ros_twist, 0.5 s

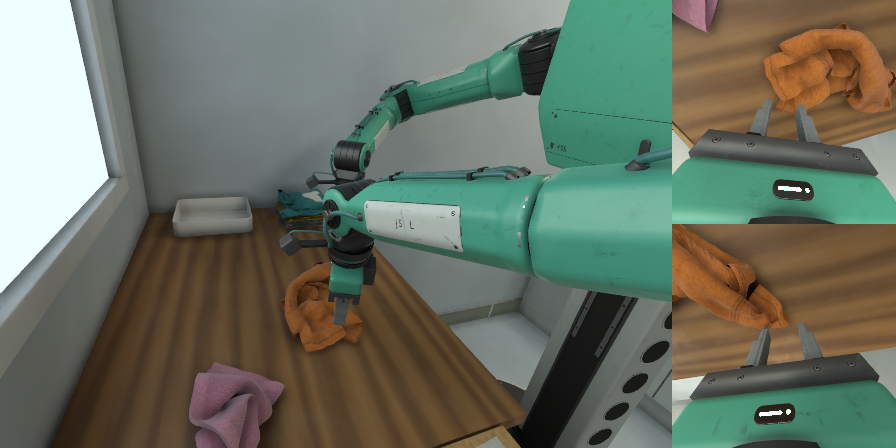R 503 -269 857, -1 4 -100, 8 -100 -4, 42. L 574 20 863, -2 -18 -98, -25 -95 18, 36. Base. Camera 697 457 1227, -21 -89 -41, -98 19 8

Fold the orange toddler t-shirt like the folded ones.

right_twist: {linear: {x: 0.002, y: 0.013, z: -0.051}, angular: {x: 0.00, y: 0.00, z: -0.03}}
right_gripper: {position: 0.042}
left_twist: {linear: {x: 0.013, y: 0.004, z: -0.059}, angular: {x: -0.07, y: 0.08, z: 0.33}}
left_gripper: {position: 0.036}
cmd_vel: {linear: {x: 0.000, y: 0.000}, angular: {z: 0.000}}
